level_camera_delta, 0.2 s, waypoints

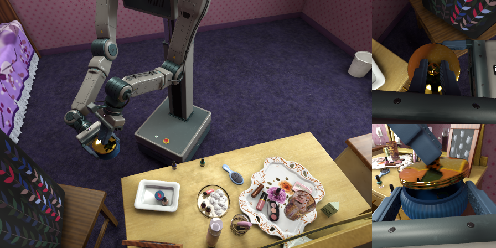R -323 745 501, 77 10 -63, -64 0 -77, 91. L -319 683 498, -40 82 -41, -71 0 70, 18. Camera 1655, -1 77 64, 100 1 0

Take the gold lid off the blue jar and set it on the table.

R500500500500500500490 L500479501500500500482
